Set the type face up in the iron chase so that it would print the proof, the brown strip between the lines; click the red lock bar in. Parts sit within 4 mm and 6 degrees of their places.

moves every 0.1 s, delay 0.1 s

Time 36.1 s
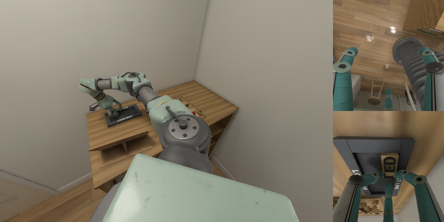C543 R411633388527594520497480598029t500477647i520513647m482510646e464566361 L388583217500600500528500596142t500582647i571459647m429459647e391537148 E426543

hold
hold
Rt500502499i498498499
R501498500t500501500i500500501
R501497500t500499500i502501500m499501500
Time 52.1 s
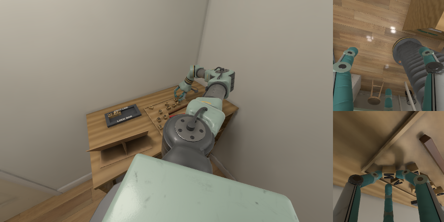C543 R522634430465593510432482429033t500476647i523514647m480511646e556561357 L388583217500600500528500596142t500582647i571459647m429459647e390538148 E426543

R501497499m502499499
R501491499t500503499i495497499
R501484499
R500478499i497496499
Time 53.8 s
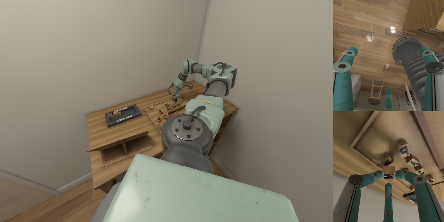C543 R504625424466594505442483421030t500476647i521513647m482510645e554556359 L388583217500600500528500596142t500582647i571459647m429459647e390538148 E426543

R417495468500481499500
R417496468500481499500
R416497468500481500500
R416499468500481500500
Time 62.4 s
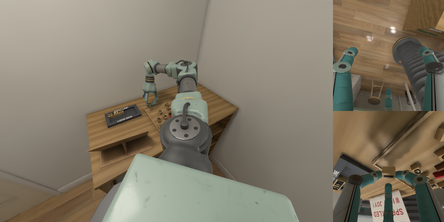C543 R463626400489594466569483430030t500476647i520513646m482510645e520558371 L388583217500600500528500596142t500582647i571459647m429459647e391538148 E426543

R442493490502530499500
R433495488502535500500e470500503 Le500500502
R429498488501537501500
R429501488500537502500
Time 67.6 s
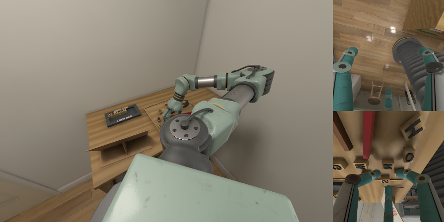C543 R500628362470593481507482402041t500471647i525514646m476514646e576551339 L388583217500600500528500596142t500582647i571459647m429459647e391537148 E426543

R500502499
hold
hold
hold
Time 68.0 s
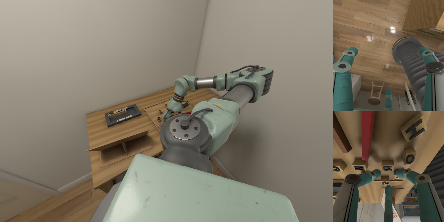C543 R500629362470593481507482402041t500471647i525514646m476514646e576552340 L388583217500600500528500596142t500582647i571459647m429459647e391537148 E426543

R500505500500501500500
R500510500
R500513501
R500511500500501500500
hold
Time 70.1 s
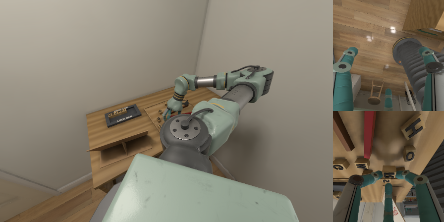C543 R500626363469593481505482402030t500477647i521514647m482510645e576551340 L388583217500600500528500596142t500582647i571459647m429459647e391537148 E426543

R501497499
hold
hold
R492497503
R482496507
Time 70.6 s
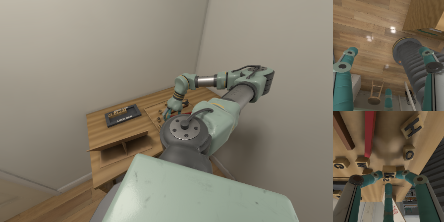C543 R499626363469593481505482402030t500477647i521514647m482510645e576551340 L388583217500600500528500596142t500582647i571459647m429459647e391537148 E426543

R465494515501500500500
R450494522e460507539
R436494528501501500500e448511546
R426494531501501500500
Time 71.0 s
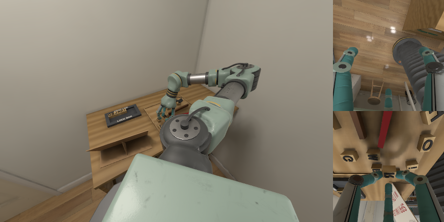C543 R486625369470593482505482402030t500477647i521514647m482510645e566553350 L388583217500600500528500596142t500582647i571459647m429459647e390537148 E426543

R421495533
R419497533501501500500
R419499533
R419500533501501499500
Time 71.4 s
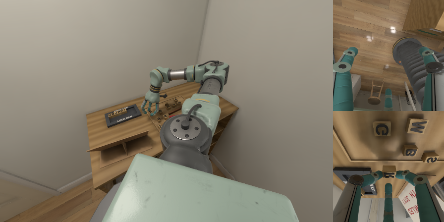C543 R461624380470594482504483402030t500477647i521514647m482510645e543555364 L388583217500600500528500596142t500582647i571459647m429459647e391537148 E426543

R419502533i498495499
R422503532502501500500
R430505529
R441505524
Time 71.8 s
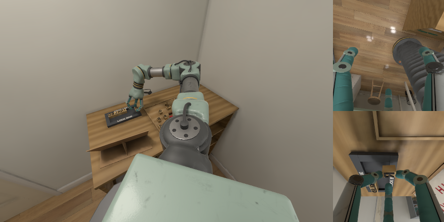C543 R437626391471594483503483402030t500477647i522513647m482510645e518558371 L388583217500600500528500596142t500582647i571459647m429459647e391537148 E426543

R457504518501501500500
R472503511
R486504506
R494506502
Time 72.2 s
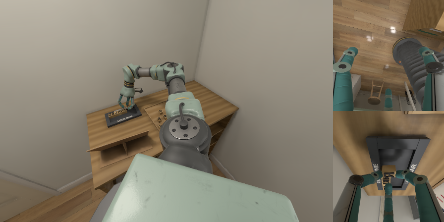C543 R426628396471594483502483401030t500477647i522513647m482510645e505560372 L388583217500600500528500596142t500582647i571459647m429459647e391537148 E426543

R498509500
R500512499501500501500e494502500
R500514498503500501500
R499514498505500502500
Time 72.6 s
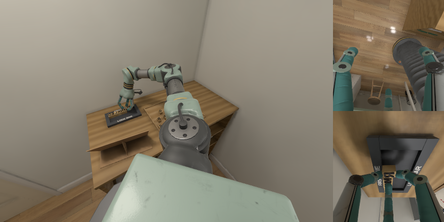C543 R425632397470594484503484401030t500477647i522513647m482510645e503561372 L388583217500600500528500596142t500582647i571459647m429459647e391537148 E426543

R497510497504500502500
R496506497
hold
Rt500502499i496496498
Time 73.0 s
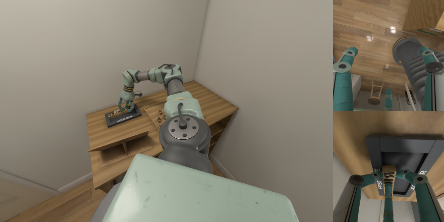C543 R423634397468594488503488401030t500478646i522514647m482510645e503561372 L388583217500600500528500596142t500582647i571459647m429459647e391537148 E426543

hold
hold
hold
Rt500501500i497497499
R501500499i499499500
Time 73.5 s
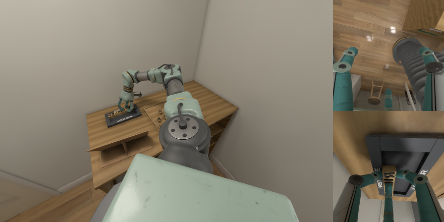C543 R423634397468594488503488401029t500478646i522514647m483510645e503562372 L388583217500600500528500596142t500582647i571459647m429459647e391537148 E426543

Rt500499500i501500500
R500499499t500498500i502501500m498501500
R500498499t500496500i503501499m496502500
R501496499t500496500
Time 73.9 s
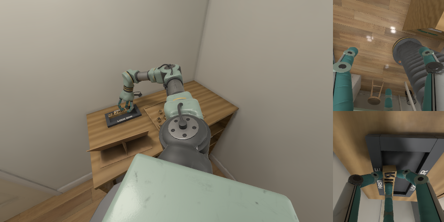C543 R423634397468594488503488401032t500477646i524515647m482511645e503562372 L388583217500600500528500596142t500582647i571459647m429459647e391537148 E426543

R501491499t500496501i502501500
R502486499i500500501
R503480499t500498500i499499500m498501501
R508478499499502499500m497501501
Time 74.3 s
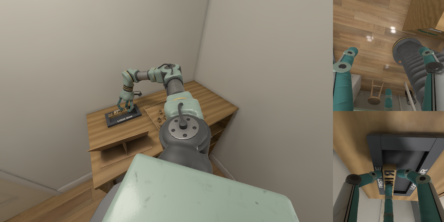C543 R424632396469594488503488401038t500473646i526516647m479512645e504561372 L388583217500600500528500596142t500582647i571459647m429459647e391537148 E426543

R520480502498504497500t500499500m497501501
R533485504496507495500m498501501
R550489508493510493500
R564492510492513490500m499501501
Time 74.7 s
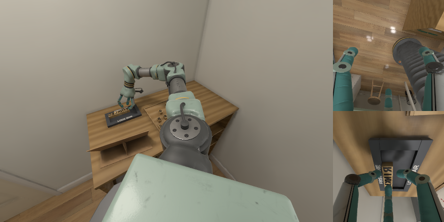C543 R430627398471595487498485401040t500472646i525515647m476514646e510559372 L388583217500600500528500596142t500582647i571459647m429459647e391537148 E426543

R575492512491516488500
R581493513490517487500
R584494514490518486500
R585495514491518486500
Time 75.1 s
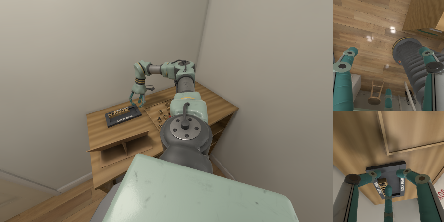C543 R453625401480596481479477405041t500472646i525515647m475514647e523557371 L388583217500600500528500596142t500582647i571459647m429459647e391537148 E426543

R585495514492518485500
R585496514492518485500
R586497513492518484500e523500494
R586497513493518484500e519500495
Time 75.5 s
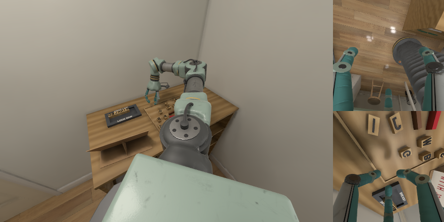C543 R480624406491596475457473414041t500472646i525515647m475514647e533556368 L388583217500600500528500596142t500582647i571459647m429459647e391537148 E426543

R585498513494518484500e515500496
R582498513494518484500e509499498
R573499512495516485500e503499500
R563500509496513487500e499500501
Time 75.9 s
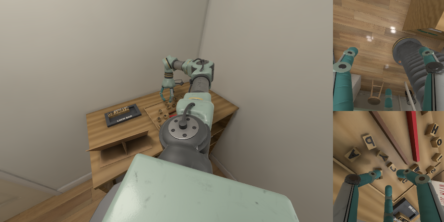C543 R506623410501595469437476426041t500472646i525515647m475514647e537555367 L388582217500600500528500596142t500582647i571459647m429459647e391537148 E426543

R546501506498509490500e497501501
R531503504499506493500
R517506502
R508508500
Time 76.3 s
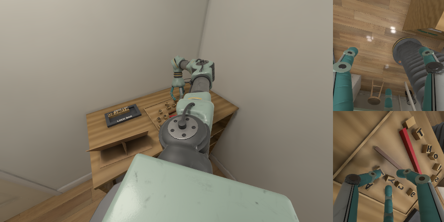C543 R521624412508593465427481434041t500472646i525515647m475514647e537556367 L388583217500600500528500596142t500582647i571459647m429459647e391537148 E426543

R503509499
R501508499
R501506499
R501504499
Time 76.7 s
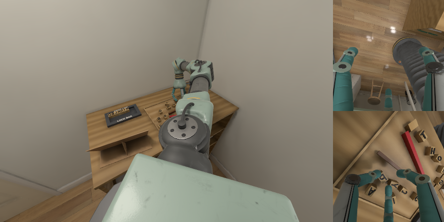C543 R522628413508593465427482434041t500472646i525515647m475514647e536556367 L388583217500600500528500596142t500582647i571459647m429459647e391537148 E426543

R501502499
hold
R500499498
hold
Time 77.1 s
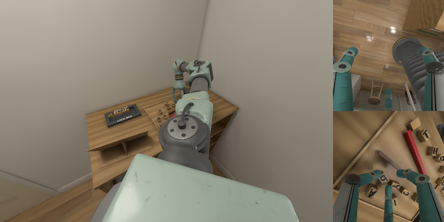C543 R522629413508593465427482434041t500472646i525515647m475514647e536556367 L388583217500600500528500596142t500582647i571459647m429459647e391537148 E426543

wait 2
R499504498
R497510497
R497512497
R498511498
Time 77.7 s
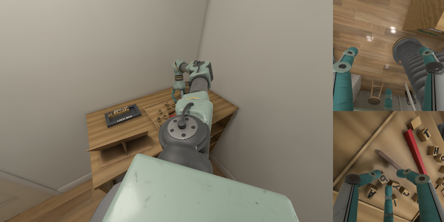C543 R521631413508593465427482434041t500472646i525515647m475514647e535557368 L388583217500600500528500596142t500582647i571459647m429459647e391537148 E426543

hold
hold
hold
Rt500503501i496497500m504497500
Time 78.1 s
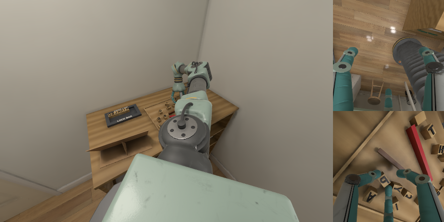C543 R521633412509593465427482434041t500472646i525515647m475514647e534557368 L388583217500600500528500596142t500582647i571459647m429459647e391537148 E426543

Rt500504501m505497500
Rt500505500i496497500m505497500
Rt500501500i495497500m501499500
Rt500504499i497498499m504497498
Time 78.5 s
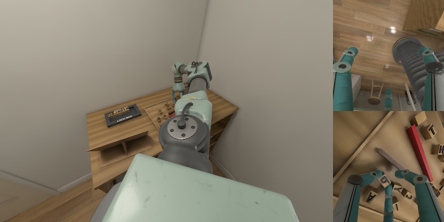C543 R521633413508593465427482434033t500475647i521512647m479513647e534557368 L388583217500600500528500596142t500582647i571459647m429459647e391537148 E426543

hold
R501497498t500505499i498499499m505496498
R501491498t500505498
R501484498
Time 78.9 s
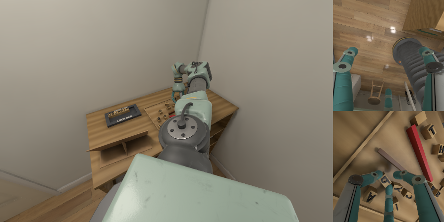C543 R521633412508593465427482434029t500476647i518510646m480513647e534557368 L388583217500600500528500596142t500582647i571459647m429459647e391537148 E426543

R501478499
R501476499
R500481499
R500488498
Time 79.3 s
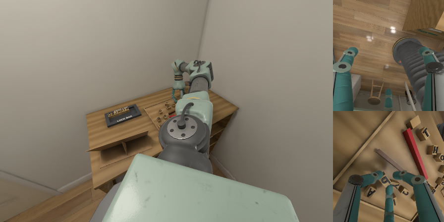C543 R521627413508593465427482434029t500477647i517510646m480514647e536556367 L388583217500600500528500596142t500582647i571459647m429459647e391537148 E426543

Rm504494498
hold
hold
hold
R492497497501495501500
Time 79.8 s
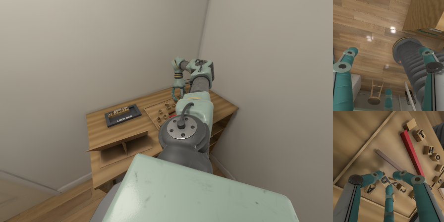C543 R521626412508593465427482434029t500477647i517510646m480513647e537555367 L388583217500600500528500596142t500582647i571459647m429459647e391537148 E426543

R482495496502489503500
R465494493504480504500
R450493491505472506500
R436494489507463506500
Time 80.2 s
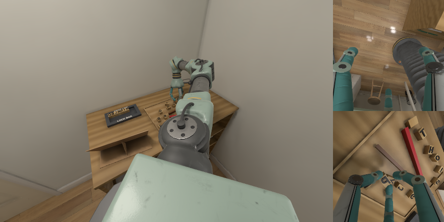C543 R514625412510594469436482425029t500477647i517510646m480513647e537555367 L388583217500600500528500596142t500582647i571459647m429459647e391537148 E426543

R427494487507457506500
R422495486507454505500
R419496486506453504500
R419497486505452502500
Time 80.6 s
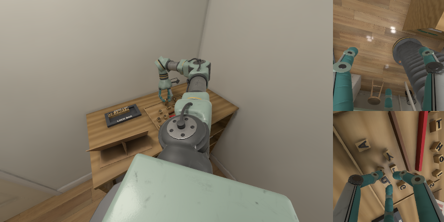C543 R492624409516597482477486404029t500477647i517510646m480513647e529556369 L388583217500600500528500596142t500582647i571459647m429459647e391537148 E426543

R419498486505452500500e444507510 Le499501502
R419500486504451498500e437506508
R419500486504452497500e432503505
R420502486503452495500
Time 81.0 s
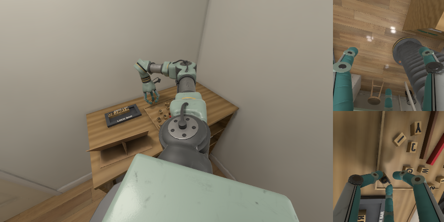C543 R467624405522597496529490405029t500477647i517510646m480513647e512558372 L388583217500600500528500596142t500582647i571459647m429459647e391537148 E426543

R422503486503454493500
R430504488502459493500
R441504490501465493500
R458503492501475494500
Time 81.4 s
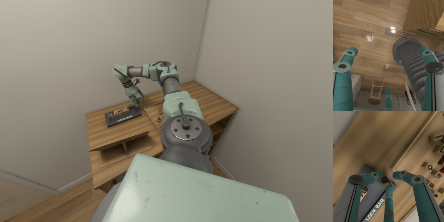C543 R443626402527596511569488429029t500477647i517510646m480513647e491559371 L388583217500600500528500596142t500582647i571459647m429459647e391537148 E426543

R473502494501483496500
R486504496
R494506498
R499510498
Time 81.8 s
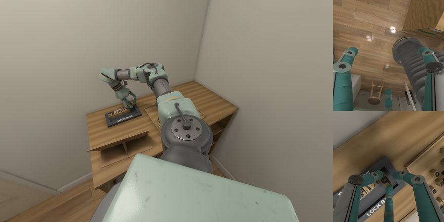C543 R434627401529594517581485443029t500477647i517510646m480513647e483560369 L388583217500600500528500596142t500582647i571459647m429459647e391537148 E426543

R500512498
R500514498502500501500
R499514498504500502500
R497511497
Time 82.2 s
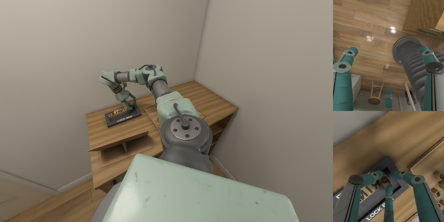C543 R433632401529594518581486443029t500477647i517510646m480513647e483562369 L388583217500600500528500596142t500582647i571459647m429459647e391537148 E426543

R495506497
hold
hold
hold
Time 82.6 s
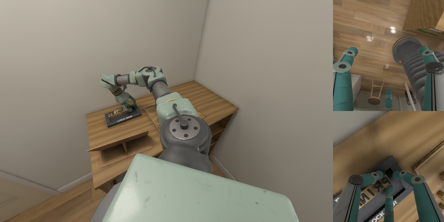C543 R432634401527594521581489443028t500478646i517510646m480514647e482563369 L388583217500600500528500596142t500582647i571459647m429459647e391537148 E426543

hold
R501500499t500501500m503495499
R501499499m501498500
Rt500499500i501500500m499500500
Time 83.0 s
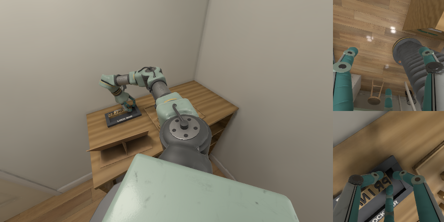C543 R432634401527594521581489443028t500478646i517510646m480515647e482563369 L388583217500600500528500596142t500582647i571459647m429459647e391537148 E426543

R501498499t500497500i502501500m498500499
R501497499t500495500i504502500m497501499
R501495499t500495500i504502500
R501490499t500496501i503502500m498501500
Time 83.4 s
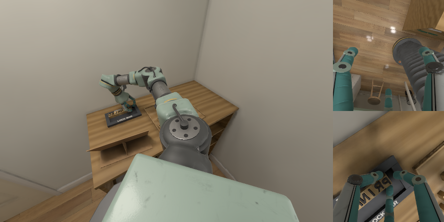C543 R432634401527594520581489443034t500475645i520511646m477516647e482563369 L388583217500600500528500596142t500582647i571459647m429459647e391537148 E426543

R501485498i503502500m499500500
R503480497500500501500i503502501m499499500
R506478494500502502500t500499500m499498500
R516480487498506506500t500499500
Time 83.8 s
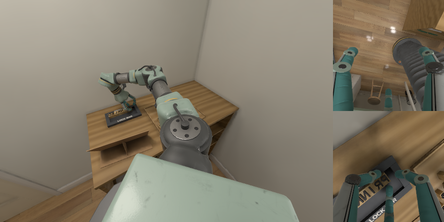C543 R432630401527594520581489443039t500472646i523513646m476516647e484560369 L388583217500600500528500596142t500582647i571459647m429459647e391537148 E426543

R527484479497511510500i501501500
R540488468495517514500m500499500
R551490460493522518500
R560491453490526520500
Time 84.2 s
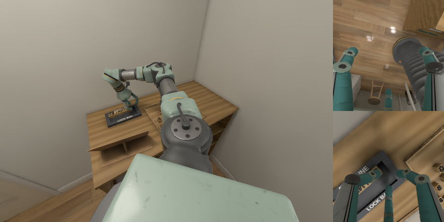C543 R440626394519597515575496434041t500472646i524514646m475515647e502559372 L388583217500600500528500596142t500582647i571459647m429459647e391537148 E426543

R565492448488529520500
R567493446486531520500
R567494444484531519500e599485476
R566496445483531518500
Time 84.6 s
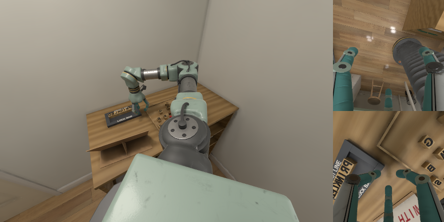C543 R459624379499600500552501414041t500472646i524514646m475514647e533555368 L388583217500600500528500596142t500582647i571459647m429459647e391537148 E426543

R564498446481530517500
R558500451482527514500
R549501458483522512500
R536502468487516509500
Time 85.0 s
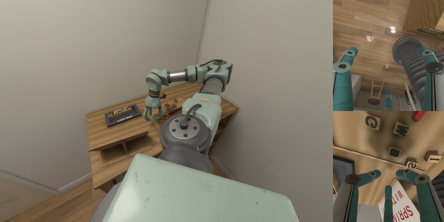C543 R477624362479597486524491403041t500472646i524514646m475514647e560553355 L388583217500600500528500596142t500582647i571459647m429459647e391537148 E426543

R524504478491511506500e531508475
R513507488e516507487
R506509494
R503509498
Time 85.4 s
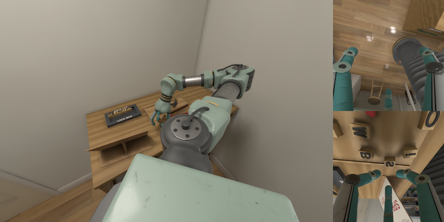C543 R485625356471593480513483402041t500472646i524514646m475514647e568554348 L388583217500600500528500596142t500582647i571459647m429459647e390537148 E426543

R501509499
R501507499
R501505499
hold
